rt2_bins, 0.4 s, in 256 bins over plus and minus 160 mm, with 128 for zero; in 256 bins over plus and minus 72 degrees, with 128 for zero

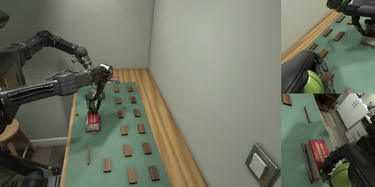R 448 45 900, 0 0 -100, -71 -71 0, 9, tips 15 33 124, 24 57 126, 6 56 125, -10 40 64, -21 40 58. L 440 251 924, -9 -19 -98, -89 45 0, 9, tips 18 -30 107, 18 -64 108, 7 -43 74, -10 -40 66, -21 -39 59. Base. Camera 482 -882 1587, 19 82 -53, 98 -19 6

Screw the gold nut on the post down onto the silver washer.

0 128 128 127 128 128 88 255 128 128 128 128 128 128 128 127 128 128 128 125 128 128 126 128 128 128 128 128 128 232 128 128 128 128 128 128 128 128 128 128 128 128 128 128 128 128 128 128
